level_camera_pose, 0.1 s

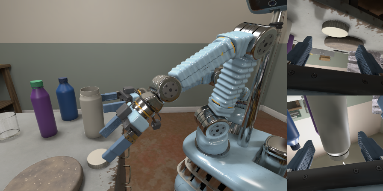R -143 195 471, -90 -1 -44, 44 0 -90, 94. L -101 255 326, -73 64 -25, 33 0 -94, 94. Camera 312, 0 34 94, 100 0 0
R464549368410499456544500410094 L475564332427564475533500406094

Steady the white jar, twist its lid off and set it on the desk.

R474547373410500456544500410094 L483557333427564475533501406094
